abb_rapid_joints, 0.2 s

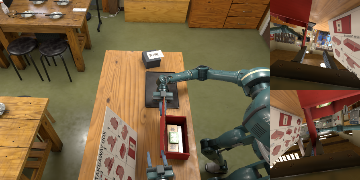R joints 61 35 -51 74 -45 63 -70, 565 -63 1010, 4 99 -14, -100 5 1, 8. L joints 87 41 -96 55 -2 68 -96, 616 163 1010, 13 -98 -14, 99 13 0, 56. Torso joints 324. Base. Camera 703 553 1940, 1 -64 -77, -100 -1 0
T_ROB_R: MoveAbsJ [61.3,34.6,-50.9,74.2,-45.5,62.6,-70.3], vmax, fine, tool0;
T_ROB_R: g_MoveTo 8.2;
T_ROB_L: MoveAbsJ [86.7,41.1,-96.4,54.9,-2.3,68.1,-96.2], vmax, fine, tool0;
T_ROB_L: g_MoveTo 56.0;
Set_torso [323.6];
Set_base [0.0,0.0,0.0];

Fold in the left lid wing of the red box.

T_ROB_R: MoveAbsJ [61.3,34.7,-50.9,74.3,-45.6,62.3,-70.2], vmax, fine, tool0;
T_ROB_R: g_MoveTo 5.5;
T_ROB_L: MoveAbsJ [86.7,45.9,-96.1,65.1,-3.3,64.1,-95.9], vmax, fine, tool0;
T_ROB_L: g_MoveTo 56.2;
Set_base [0.0,-0.1,0.0];
